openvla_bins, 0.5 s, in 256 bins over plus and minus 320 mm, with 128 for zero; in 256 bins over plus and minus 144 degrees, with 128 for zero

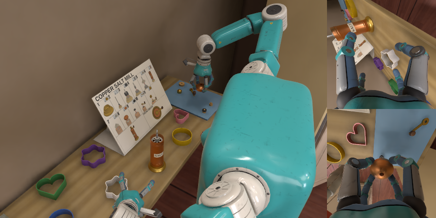R 177 -106 1313, -2 78 62, 95 -17 25, 47, tips 0 -30 123, 31 0 123, 0 31 123, -30 0 123. L -101 280 918, 1 -5 100, 51 86 4, 105, tips 0 46 122, 73 0 123, 0 -73 123, -51 0 123. Base. Camera 1697, 1 -79 -62

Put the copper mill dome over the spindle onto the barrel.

102 142 79 128 106 110 66 128 128 128 128 128 128 128 128 128 128 128 128 128 128 128 128 128 128 214 128 128 128 128 128 128 128 128 128 128 128 128 128 128 128
